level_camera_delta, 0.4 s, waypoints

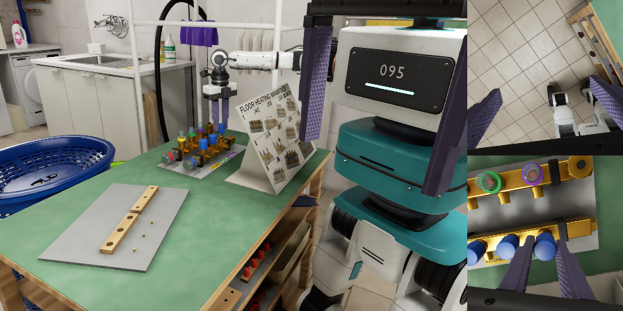R -47 414 1213, 0 100 1, 75 -1 66, 31. L 125 121 288, 0 100 0, -55 0 83, 128. Base. Camera 1328, 0 41 91, 100 -1 0

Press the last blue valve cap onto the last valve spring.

R500524499500500500490 B500500500
